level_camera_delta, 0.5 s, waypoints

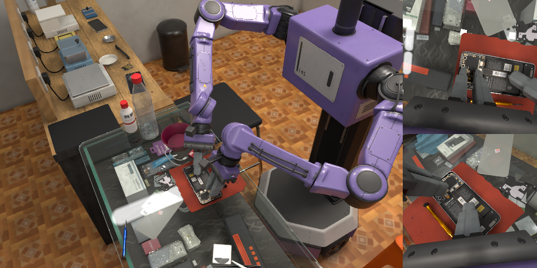R -67 865 674, -12 74 -67, -98 0 17, 0. L -20 864 598, -37 91 -17, -42 0 91, 15. Camera 1693, -5 72 70, 100 6 0

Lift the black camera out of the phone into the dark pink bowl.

R500505500501500499501 L503499501492500518500
